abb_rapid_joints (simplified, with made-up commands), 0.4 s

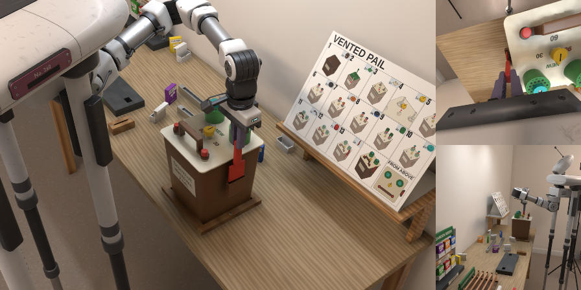R joints 6 105 82 121 73 89 -103, 387 -376 303, 0 0 -100, 42 91 0, 11. Torso joints 682. Base. Camera -476 -797 1117, 66 37 -65, 50 -87 1
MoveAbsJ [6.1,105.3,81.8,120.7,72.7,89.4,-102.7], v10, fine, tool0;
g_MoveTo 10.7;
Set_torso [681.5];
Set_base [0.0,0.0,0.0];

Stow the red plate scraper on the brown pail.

MoveAbsJ [6.1,104.9,82.5,121.0,73.3,88.8,-102.9], v20, fine, tool0;
g_MoveTo 0.0;
Set_base [0.1,0.2,0.0];
